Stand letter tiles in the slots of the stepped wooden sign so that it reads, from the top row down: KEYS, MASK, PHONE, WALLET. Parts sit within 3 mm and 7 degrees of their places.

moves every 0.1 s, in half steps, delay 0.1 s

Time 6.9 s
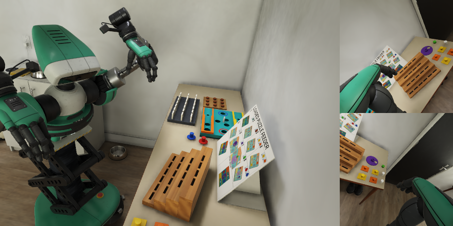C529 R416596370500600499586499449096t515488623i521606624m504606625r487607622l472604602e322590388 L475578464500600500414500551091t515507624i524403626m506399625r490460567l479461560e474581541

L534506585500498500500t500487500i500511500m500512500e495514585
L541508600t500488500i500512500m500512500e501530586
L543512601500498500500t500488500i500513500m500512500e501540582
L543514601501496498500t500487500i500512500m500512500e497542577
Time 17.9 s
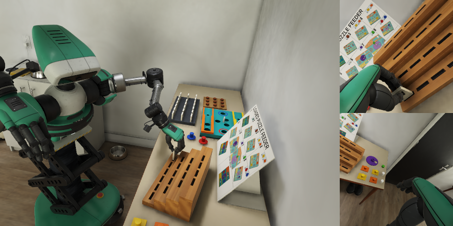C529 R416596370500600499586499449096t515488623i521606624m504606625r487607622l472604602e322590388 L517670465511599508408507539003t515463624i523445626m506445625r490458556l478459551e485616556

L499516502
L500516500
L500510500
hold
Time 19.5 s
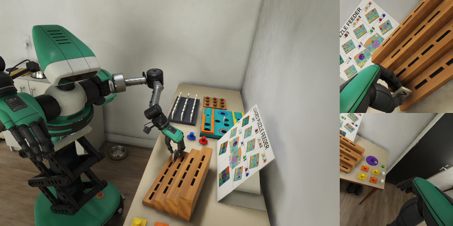C529 R416596370500600499586499449096t515488623i521606624m504606625r487607622l472604602e322590388 L516669465511599508408507539013t515467624i523440626m506439625r490459558l478460552e485614558

L502454564r500500506l501500505
L505470591
L507486608499498502500r500499503l501501504
L507490612499496502500r500500502l500500502
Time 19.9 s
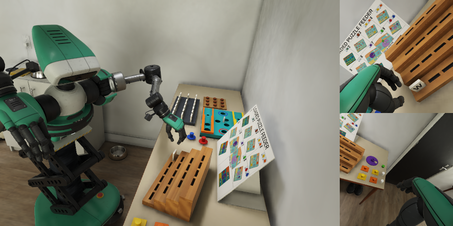C529 R416596370500600499586500449096t515488623i521606624m504606625r487607622l472604602e322590388 L517661481511599507408507539020t515470624i523436626m506436626r490460564l479461557e477616575

L507492612500496500500
L507492612502496501500l500500501
L507492612502494501500
L507492612500494500500
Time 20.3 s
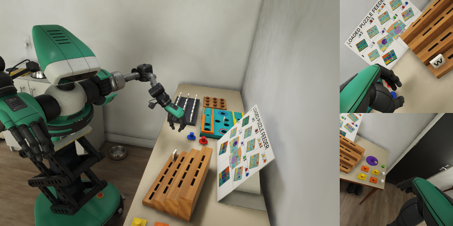C529 R416596370500600499586499449096t515488623i521606624m504606625r487607622l472604602e322590388 L519659505511599507407507536020t515470624i523436626m506436626r490460566l479461559e462622593

L507496612500494500500
L508494613500494500500e418534550
Re500504500 L508494613501494503500e420538539
L509494612500492500500e423536529
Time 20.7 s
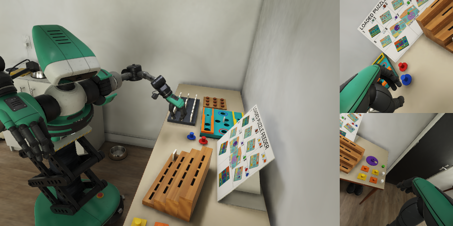C529 R416596370500600499586499449096t515488623i521606624m504606625r487607622l472604602e322591388 L520658529510599508405507531020t515470624i523436626m506436626r490460566l479461560e444629604

L509494612500492500500e429526523
L505498614502494501500e433528516
L505498614502494501500
L509496612500494500500
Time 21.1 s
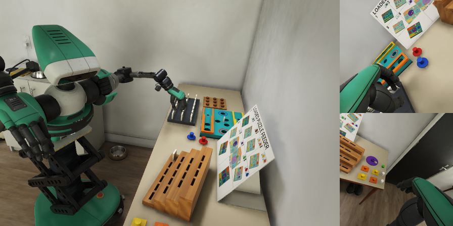C529 R416596371500600499586499449096t515488623i521606624m504606625r487607622l472604602e322590388 L521657553509599508404507527020t515470624i523436626m506436626r490460566l479461560e429635608

L509496612500494500500
L508496613500494500500e461514503
L507498615500494500500e472516500
L507498615500494500500e478516499
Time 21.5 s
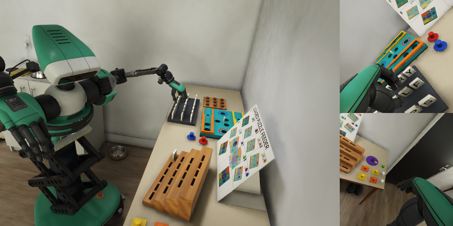C529 R416596370500600499586499449096t515488623i521606624m504606625r487607622l472604602e322591388 L523656577509599508403507523020t515470624i523436626m506436626r490460566l479461560e421638609

L507498612e489510498
L507498612500496500500e493500500
L505510607502496501500e496504500
L507520592e498504499
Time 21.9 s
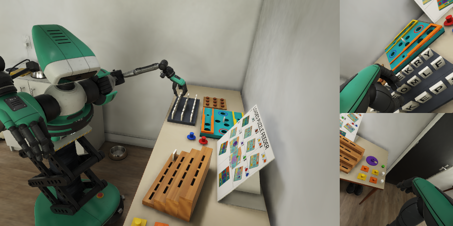C529 R416596371500600499586499449096t515488623i521606624m504606625r487607622l472604602e322591388 L524657602508599507402507520020t515470624i523436626m506436626r490460566l479461560e419640609

L506536566e497510498
L502548536
L499546513
hold
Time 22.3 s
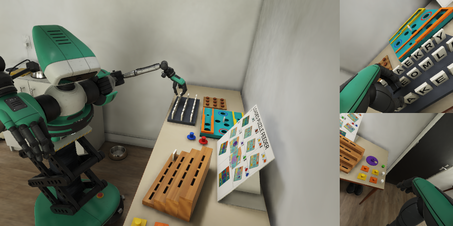C529 R416596371500600499586499449096t515488623i521606624m504606625r487607622l472604602e322591388 L525665614508599508402506520020t515470624i523436626m506436626r490460566l479461560e418641609

L498504499
hold
L500500500
L500508500501498498500
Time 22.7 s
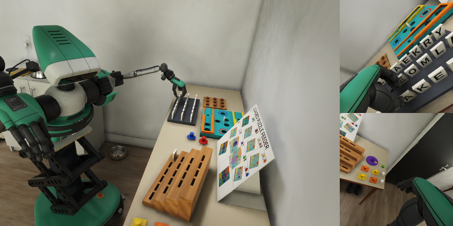C529 R416596370500600499586499449096t515488623i521606624m504606625r487607622l472604602e322591388 L525666614508599508402507520020t515470624i523436626m506436626r490460566l479461560e418641609

L497520501
L497528501t500495500i500506500m500505500
L498532499
L500526500t500495500i500507500m500506500
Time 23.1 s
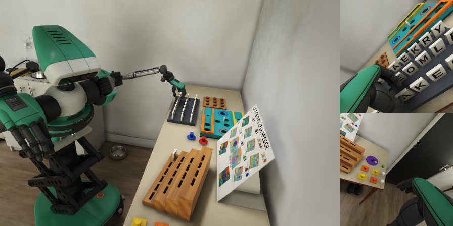C529 R416596370500600499586499449096t515488623i521606624m504606625r487607622l472604602e322591388 L525671614509599509402507519015t515468624i523439626m506438626r490460566l479461560e416642609

L499516502t500496500i500507500m500506500
L499506502t500496500i500507500m500506500
Lt500499500i500506499m500506499
L500502500t500496499i500503499m500502499
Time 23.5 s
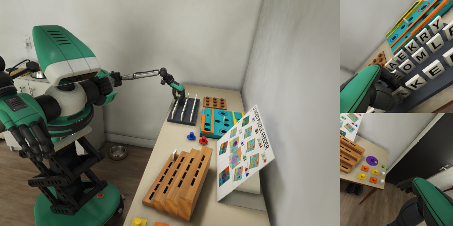C529 R416596370500600499586499449096t515488623i521606624m504606625r487607622l472604602e322591388 L525674614509599509402507519005t515465625i524445627m506445626r490460566l479461560e415643608

Lt501489497i499504498m500503498r500500498l500500498
Lt502483494i498506497m500504497r500500497l501500497
Li498507497m500506497r500500497
Lt502484495i498509497m499508497r500500497l501499497
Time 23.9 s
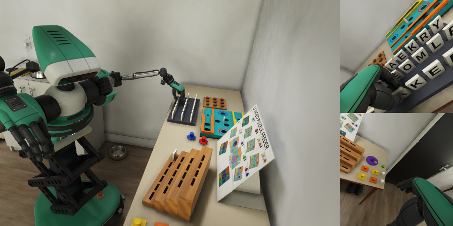C529 R416596370500600499586499449096t515488623i521606624m504606625r487607622l472604602e322591388 L525674614509599509402507519003t515463624i524445626m506445625r490460564l479461557e416643608

Lt502485495r500500497
Lm499508496r500500497l500500498
L500488500r500500497l500500498
L500466500
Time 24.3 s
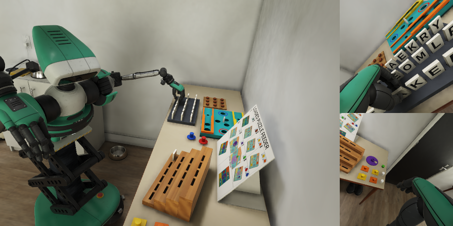C529 R416596370500600499586499449096t515488623i521606624m504606625r487607622l472604602e322591388 L525674614509599509402507519003t515464624i524446626m506446626r490460560l479460554e416642608

L499436497m500507497r500499497l500499498e511492502
L500408493e520488502
L498404476e521482503
L495426449r499499499l500499499e517482503
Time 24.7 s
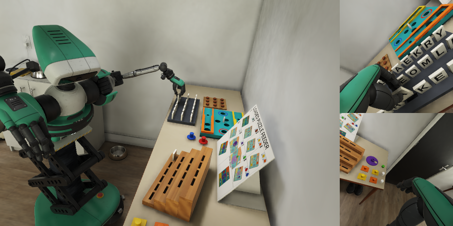C529 R416596371500600499586499449096t515488623i521606624m504606625r487607622l472604602e322591388 L524659613509599508402508519003t515464624i524446626m506445626r490459557l479459552e419640609

L494454423e506492501
L493476401500502500500e504498500
L491488388r500498499
L490492386500504500500
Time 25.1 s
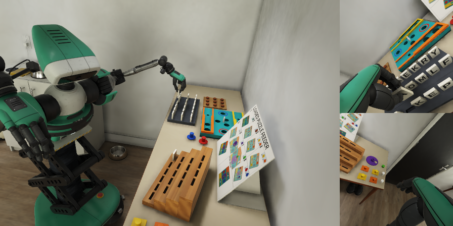C529 R416596371500600499586500449096t515488623i521606624m504606625r487607622l472604602e322590388 L523650595509599509402508519003t515464624i524446626m506445626r490458556l478459551e420638609

L490494386500504500500
L490494386499504502500e532490497
L492496387499506502500e539490497
L492496387e544486496
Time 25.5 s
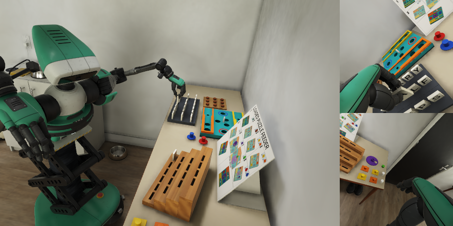C529 R416596370500600499586499449096t515488623i521606624m504606625r487607622l472604602e322591388 L521649571509599509403507522003t515464624i524446626m506445626r490457556l478458551e426635609

L490496386500506500500e551480492
L490498386500506500500e558478487
L490498386500506500500
L489498387499506502500
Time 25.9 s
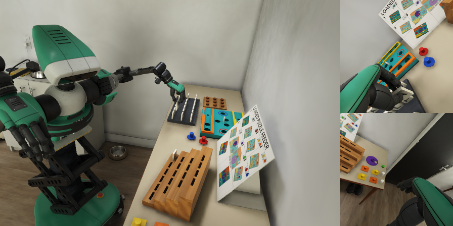C529 R416596371500600499586499449096t515488623i521606624m504606625r487607622l472604602e322590388 L519648546510599509404507526003t515464624i524446626m506445626r490457556l478458551e439630606

L489500387497506501500
L492500387498506499500
L492500387500506500500
L490500386500506500500
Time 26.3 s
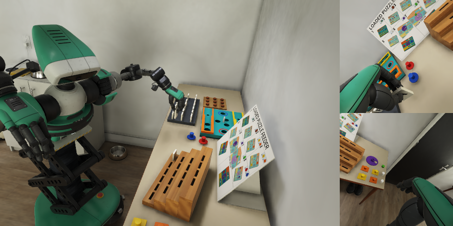C529 R416596371500600499586499449096t515488623i521606624m504606625r487607622l472604602e322590388 L518648522510599508405507530003t515464624i524446626m506445626r490457556l478458551e456623598

L491502388500506500500
L491504388
L489504387498504499500e570468418
L490504386498506499500e563466412
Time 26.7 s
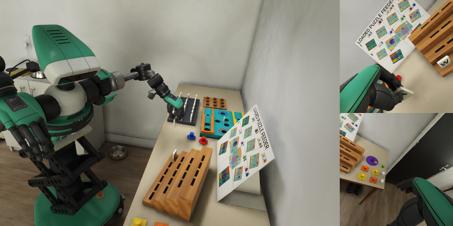C529 R416596371500600499586499449096t515488623i521606624m504606625r487607622l472604602e322590388 L516649498510599508406507533003t515464624i524446626m506445626r490457556l478458551e472617582

L491504388
L491506388501504498500
L491506388
L491508388498502499500
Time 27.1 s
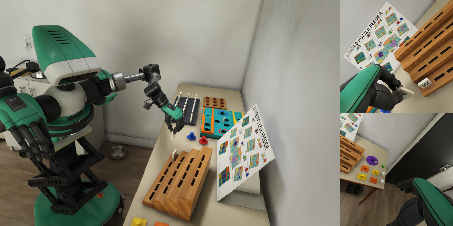C529 R416596370500600499586499449096t515488623i521606624m504606625r487607622l472604602e322591388 L514650473511599508407507536003t515464624i524446626m506445626r490457556l478458551e483612561

L492526403498502499500e522492411
L495552428
L497568457
L498570483
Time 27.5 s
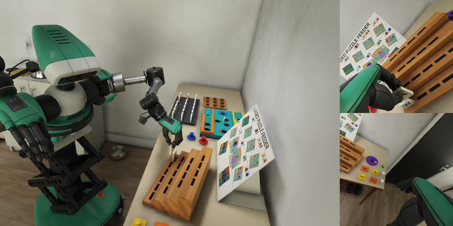C529 R416596370500600499586499449096t515488623i521606624m504606625r487607622l472604602e322590388 L512658454511599508407507537003t515464624i524446626m506445626r490457556l478458551e487613545

L501552498
hold
L499504502
hold
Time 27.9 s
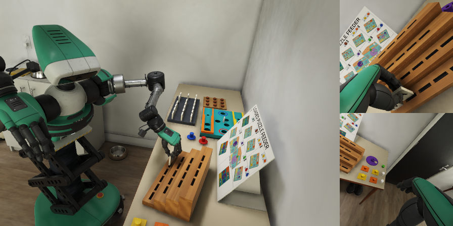C529 R416596371500600499586499449096t515488623i521606624m504606625r487607622l472604602e322590388 L512667453511599508407508537003t515464624i524446626m506445626r490457556l478458551e487616544

hold
L499506502499498502500
L500512504497494501500
L500514504t503485494i498509496
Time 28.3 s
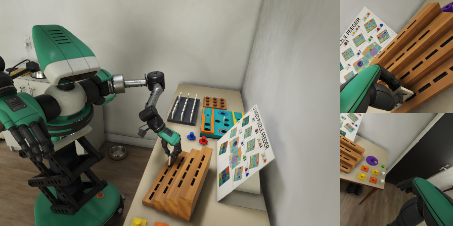C529 R416596370500600499586499449096t515488623i521606624m504606625r487607622l472604602e322590388 L512668453511599507407507536003t515464624i524446626m506445626r490457556l478458551e487617545

L499514502
L498514499
L498514499
L500514500e500500496
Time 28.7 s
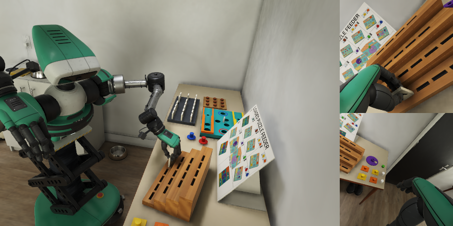C529 R416596370500600499586499449096t515488623i521606624m504606625r487607622l472604602e322590388 L512671454511599507406508534003t515464624i524446626m506446626r490457556l478458551e488618544

L500514500e500496500
L500508500
hold
hold
